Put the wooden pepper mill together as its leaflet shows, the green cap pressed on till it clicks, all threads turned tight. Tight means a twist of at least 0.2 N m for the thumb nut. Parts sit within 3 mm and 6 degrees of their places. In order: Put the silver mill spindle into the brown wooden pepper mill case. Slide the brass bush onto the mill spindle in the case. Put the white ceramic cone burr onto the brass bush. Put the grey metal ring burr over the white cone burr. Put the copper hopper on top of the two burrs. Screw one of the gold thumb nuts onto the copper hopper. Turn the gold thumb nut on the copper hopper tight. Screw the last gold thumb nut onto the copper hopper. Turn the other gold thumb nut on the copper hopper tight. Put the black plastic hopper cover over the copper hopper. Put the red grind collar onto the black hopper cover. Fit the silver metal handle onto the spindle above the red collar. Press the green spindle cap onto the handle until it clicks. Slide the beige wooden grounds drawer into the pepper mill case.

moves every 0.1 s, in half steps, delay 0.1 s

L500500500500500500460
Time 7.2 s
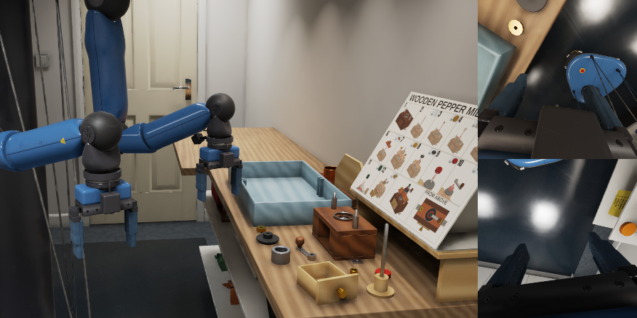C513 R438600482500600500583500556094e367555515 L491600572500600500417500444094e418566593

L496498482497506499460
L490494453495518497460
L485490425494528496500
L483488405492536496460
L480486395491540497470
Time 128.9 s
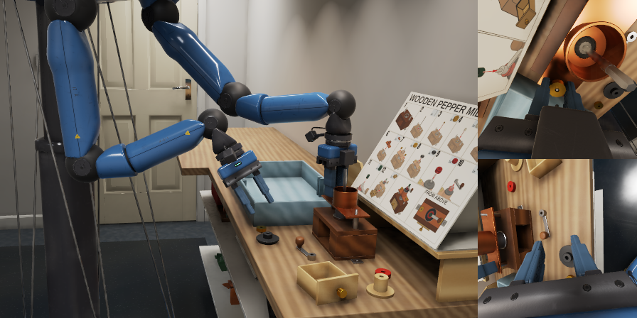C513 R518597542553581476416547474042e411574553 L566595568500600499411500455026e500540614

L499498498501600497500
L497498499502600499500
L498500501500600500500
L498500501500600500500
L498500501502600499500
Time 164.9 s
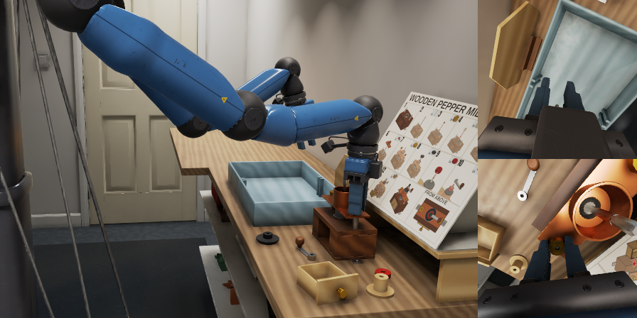C513 R572595533499600500558501582025e503534494 L554576623529596497412526461026e472552591

R497502499498608501500
R497502499498608501500
R497502499498610501500
R497502499498608501500
R497502499498606501510
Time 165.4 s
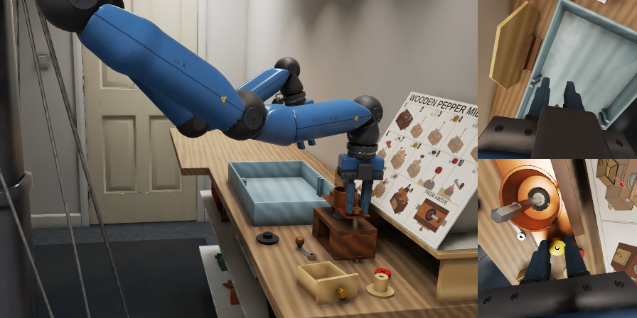C513 R572595533499600500600501491025e503534494 L554575623529596497412526461026e472552591

R497502499498600501508
R497502499498578501500
R497500499500504500500
R500498500501428502500
R500498500501396502500
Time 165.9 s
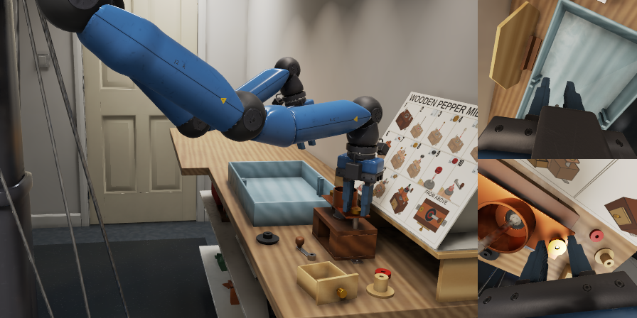C513 R571596533499600500585501448033e502534494 L554576623529596497412526461026e472552591

R501498502502392499500
R498500501502392499500
R500498500502390499500
R500498500503392501500
R500500500501392502500
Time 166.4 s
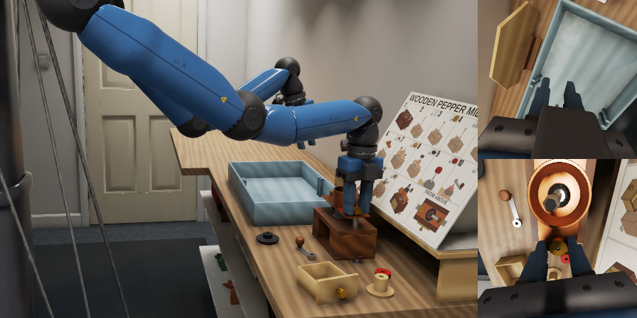C513 R572595533499600500588501547033e503534494 L554575623529596497412526461026e472552591

R500500500500392500500
R500498500502392499500
R497498499503392501500
R497500499503390501500
R500500500502390499500
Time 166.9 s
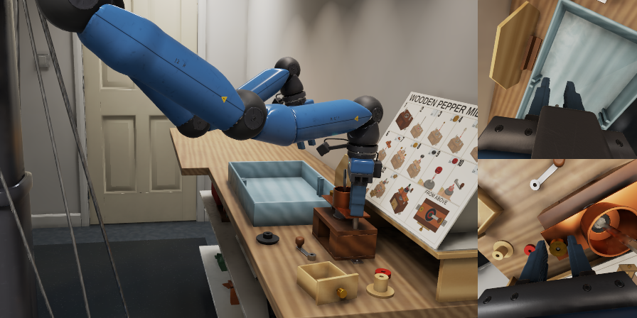C513 R571595533498600500504500600033e503533494 L554575623529596497412526461026e472552591

R500500500500392500500
R500500500500392500500
R500498500502392499500
R500498500502392499500
R497500499501392502500
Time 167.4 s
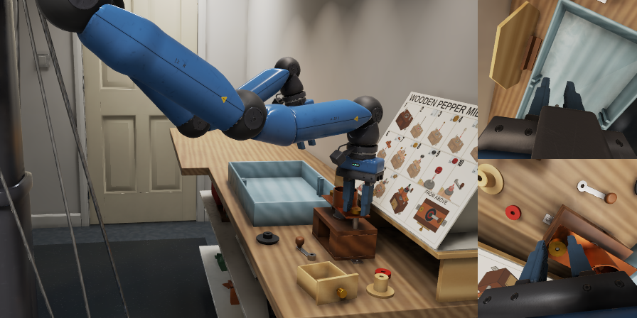C513 R572595533499600500416499554033e503533494 L554576623529596497412526461026e472552591

R497500499501392502500
R500498500502392499500
R500498500502390499500
R500500500502390499500
R500500500502392499500
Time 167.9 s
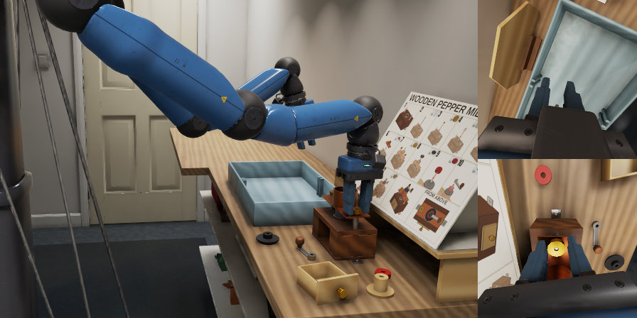C513 R572595533499600499411498454033e503533494 L554575623529596497412526461026e472552591

R500500500500392500500
R500500500500392500500
R500498500503392501482
R499498498503400501500
R499498498502416499500
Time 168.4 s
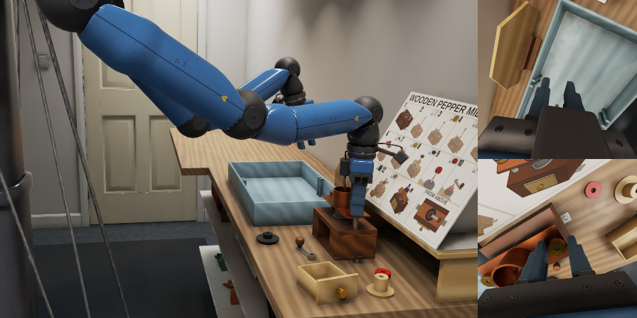C513 R572595533498600500494500400032e503533494 L554575623529596497412526461026e472552591

R499500498500450500500
hold
hold
hold
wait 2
R499500498500538500500
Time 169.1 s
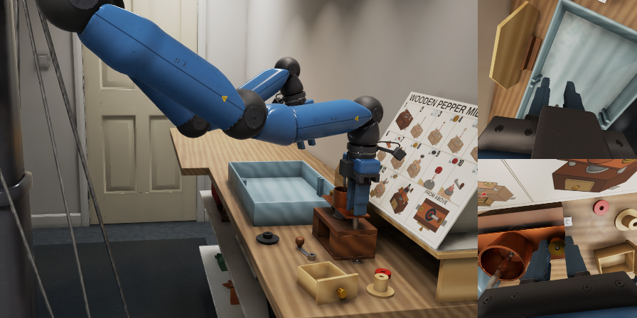C513 R572595533498600500525500403025e503533494 L554576623529596497412526461026e472552591

R499500498498578501500
R499500498497590499500
R499500498497590499500
R499500498498590501500
R499500498498592501500
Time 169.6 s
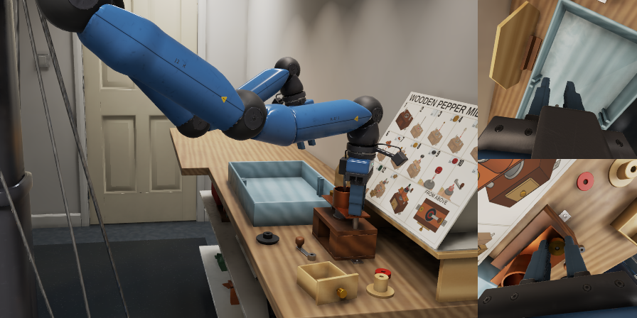C513 R572595533499600500454500411025e503533494 L554576623529596497412526461026e472552591

R499500496498590501500
R499500496496590501500
R497500497496592501500
R497500497498590501500
R497500497498590501500
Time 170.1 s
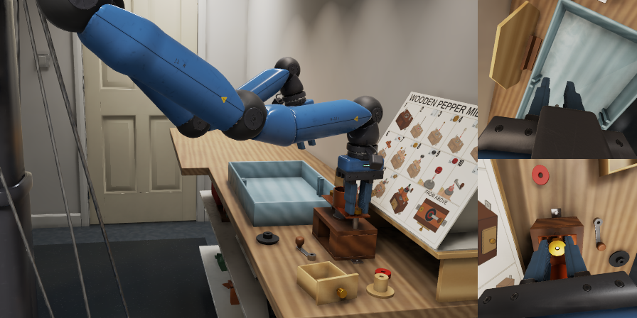C513 R572595533499600500402499478025e503534494 L554576623529596497412526461026e472552591

R497500497498584501500
R497500497498552501500
R497500497498518501500
hold
hold
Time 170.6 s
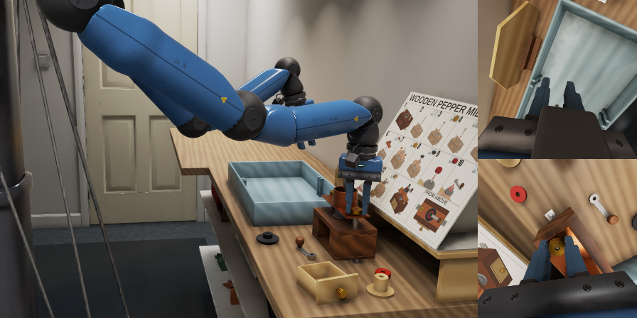C513 R572595533499600500404499528025e503534494 L554576623529596497412526461026e472552591

R497500497499522503500
R497500497499546503500
R497500497498554501500
R497500497498554501500
R497500497498554501500
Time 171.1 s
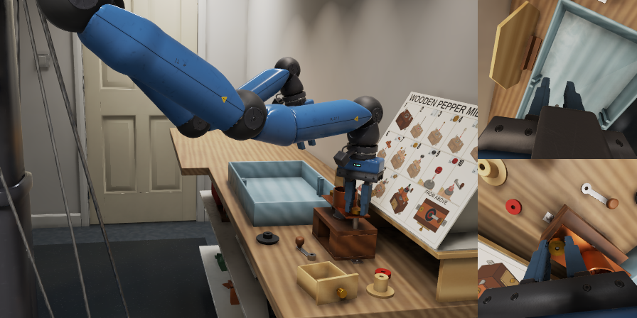C513 R572595533499600500418499557025e503533494 L554576623529596497412526461026e472552591

R497500497498554501500
R497500497498554501500
R497500497498554501500
R497500497498552501500
R497500497498554501500
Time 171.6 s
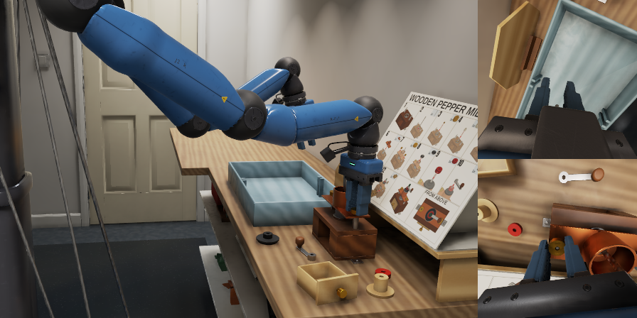C513 R572595533499600500458500591025e503533494 L554576623529596497412526461026e472552591

R497500497498554501500
R497500497498554501500
R497500497498554501500
R495500497498554501500
R495500497498554501500
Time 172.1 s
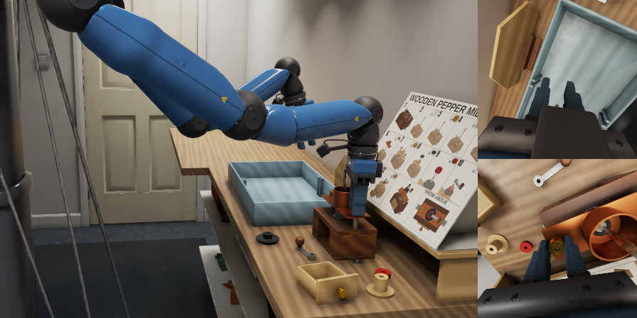C513 R572595533499600500508500600025e503534494 L554576623529596497412526461026e472552591

R495500497498554501500
R497500499498554501500
R497500499499556503500
R499498498500498500500
hold
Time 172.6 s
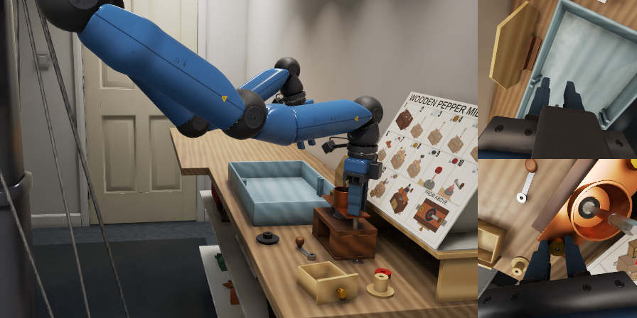C513 R572595533499600500551501586026e503533494 L554575623529596497412526461026e472552591

hold
hold
hold
R497498499500534500500
R497498499500570500500
R499498498498586501500
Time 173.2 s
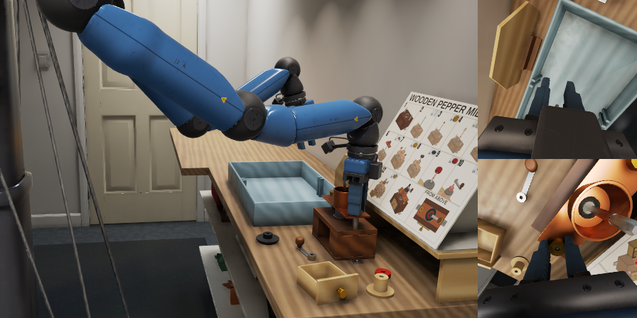C513 R572595533499600500558500582026e503534494 L554576623529596497412526461026e472552591

R499498498498588501500
R499498498500586500500
R498500501500586500500
R498500501498588501500
R498500501498580501510
